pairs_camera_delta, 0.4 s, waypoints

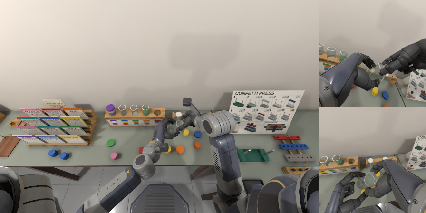R 102 80 586, -51 50 70, 45 -55 71, 56, tips 15 11 125, 23 82 126, 6 83 125, -10 41 66, -22 39 60. L 74 102 613, 79 -5 61, 36 84 -40, 39, tips 15 -20 124, 24 -73 125, 7 -73 125, -10 -43 56, -22 -42 51. Base. Head 0 52. Camera 1588, 0 -61 -79

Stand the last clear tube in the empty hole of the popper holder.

R: position x=-7 y=+8 z=+10 grip=-14 thumb thumb_x=+0 thumb_y=+8 thumb_z=+0 index index_x=+0 index_y=-8 index_z=+0 middle middle_x=+0 middle_y=-9 middle_z=+0 little little_x=+0 little_y=+0 little_z=+0 | L: position x=+1 y=+0 z=+1 grip=-14 thumb thumb_x=+1 thumb_y=-14 thumb_z=-2 index index_x=+0 index_y=+7 index_z=-1 middle middle_x=+0 middle_y=+6 middle_z=-2 ring ring_x=+0 ring_y=+0 ring_z=+0 little little_x=+1 little_y=+1 little_z=+1 | base forward=+0 left=+0 turn_left=+0.0 | head pan=-0.1 tilt=-0.1
